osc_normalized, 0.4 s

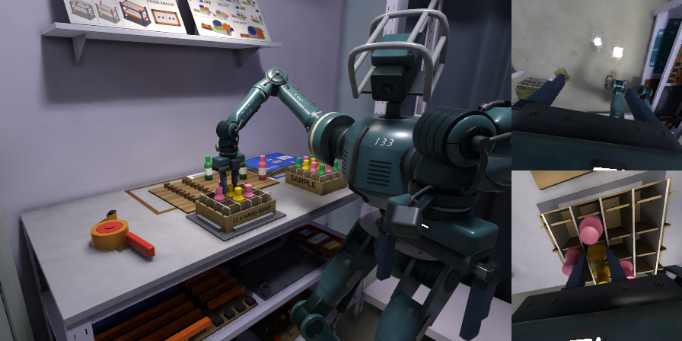R 374 -369 122, -1 0 -100, -97 -25 1, 35. L 426 406 239, 0 0 -100, 0 -100 0, 110. Base. Camera 774 610 512, -44 -85 -29, -89 46 0

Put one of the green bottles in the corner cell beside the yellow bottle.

[-0.027, -0.046, 0.246, 0.000, 0.000, 0.000, 0.24, 0.000, 0.000, 0.000, 0.000, 0.000, 0.000, -1.00, 0.000, 0.000, 0.000]
